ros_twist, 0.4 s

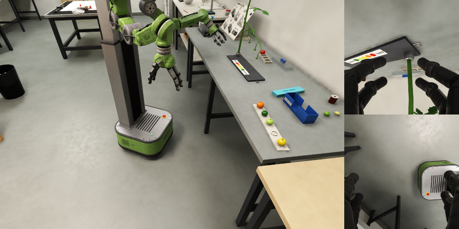R 426 -419 975, 0 0 -100, -100 4 0, 126, tips 18 -74 147, 18 74 147, -18 74 147, -18 -74 147. L 523 459 899, 72 -4 -69, 5 100 0, 47, tips 18 31 146, 18 -32 147, -18 -31 147, -18 31 146. Base. Camera 783 -1163 1456, -31 71 -63, 92 39 -1

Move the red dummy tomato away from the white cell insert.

right_twist: {linear: {x: 0.000, y: 0.000, z: 0.000}, angular: {x: 0.00, y: 0.00, z: 0.00}}
right_gripper: {position: 0.126}
right_thumb: {thumb_x: 0.000, thumb_y: 0.000, thumb_z: 0.000}
right_index: {index_x: 0.000, index_y: 0.000, index_z: 0.000}
right_middle: {middle_x: 0.000, middle_y: 0.000, middle_z: 0.000}
right_ring: {ring_x: 0.000, ring_y: 0.000, ring_z: 0.000}
left_twist: {linear: {x: 0.000, y: 0.000, z: 0.000}, angular: {x: 0.00, y: 0.00, z: 0.00}}
left_gripper: {position: 0.047}
left_thumb: {thumb_x: 0.000, thumb_y: 0.000, thumb_z: 0.000}
left_index: {index_x: 0.000, index_y: 0.000, index_z: 0.000}
left_middle: {middle_x: 0.000, middle_y: 0.000, middle_z: 0.000}
left_ring: {ring_x: 0.000, ring_y: 0.000, ring_z: 0.000}
cmd_vel: {linear: {x: -0.095, y: 0.272}, angular: {z: -0.236}}
